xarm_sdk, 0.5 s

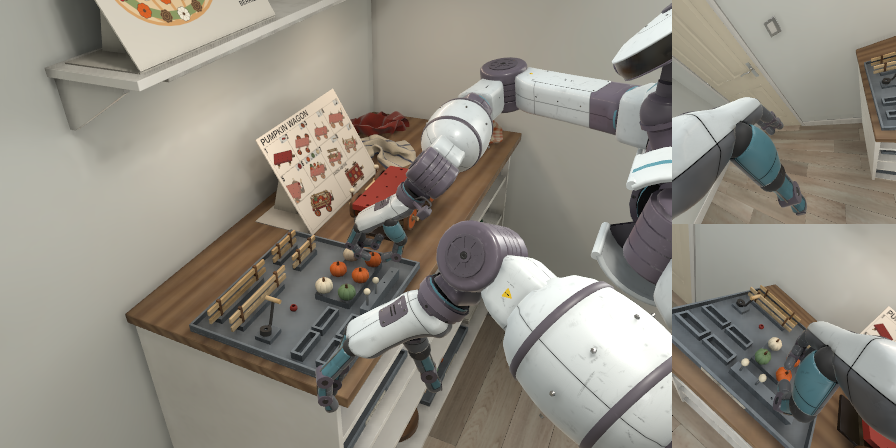R 623 69 104, 1 0 -100, 97 25 1, 9, tips 24 37 133, 26 79 135, 9 54 92. L 379 538 269, 1 0 -100, -83 -56 -1, 119, tips 21 14 152, 30 -130 154, 6 -130 154. Base. Camera 120 1052 897, 44 -72 -53, -87 -49 -6
right.set_servo_cartesian([622.6, 69.5, 103.9, 179.7, 0.1, 104.5])
right.set_gripper_position(65)
right.move_thumb(24.4, 37.1, 133.1)
right.move_index(26.1, 79.2, 135.2)
right.move_middle(8.6, 54.0, 92.4)
left.set_servo_cartesian([378.6, 538.2, 268.9, -179.6, -0.2, -55.8])
left.set_gripper_position(850)
left.move_thumb(21.5, 13.7, 151.9)
left.move_index(29.9, -129.6, 153.6)
left.move_middle(5.8, -130.1, 154.5)
base.move(0.0, 0.0, 0.0)

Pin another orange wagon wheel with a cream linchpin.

right.set_servo_cartesian([609.6, 86.1, 94.0, 180.0, -0.2, 106.0])
right.set_gripper_position(67)
right.move_thumb(24.9, 37.7, 133.1)
right.move_middle(8.6, 54.1, 91.9)
left.set_servo_cartesian([378.7, 538.4, 268.8, -179.7, -0.2, -55.9])
